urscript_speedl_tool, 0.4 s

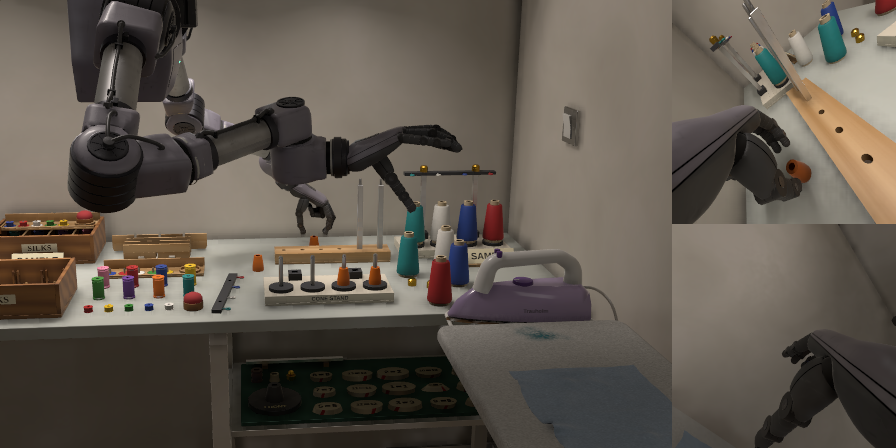R 155 285 1344, 82 57 -10, 58 -81 10, 96, tips 15 -12 123, 26 105 124, 5 106 125, -16 106 122, -40 102 103. L -57 642 2297, 1 100 0, -99 1 -10, 46, tips 15 -16 124, 23 -77 126, 5 -77 125, -11 -40 66, -27 -38 59. Base. Camera 704, 0 26 96, 100 -1 0

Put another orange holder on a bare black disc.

speedl(in_tool([0.000, 0.000, 0.000, 0.00, 0.00, 0.00]), a=5) # right
rq_move(0) # right
set_thumb([0.000, 0.000, 0.000]) # right
set_index([0.000, 0.000, 0.000]) # right
set_middle([0.000, 0.000, 0.000]) # right
set_ring([0.000, 0.000, 0.000]) # right
set_little([0.000, 0.000, 0.000]) # right
speedl(in_tool([0.000, 0.000, 0.033, -0.02, 0.00, -0.01]), a=5) # left
rq_move(155) # left
set_thumb([0.000, -0.014, 0.000]) # left
set_index([0.001, 0.010, 0.000]) # left
set_middle([0.000, 0.011, 0.000]) # left
set_ring([0.000, 0.000, 0.000]) # left
set_little([0.000, 0.000, 0.000]) # left
set_base([0.000, 0.000, 0.000])
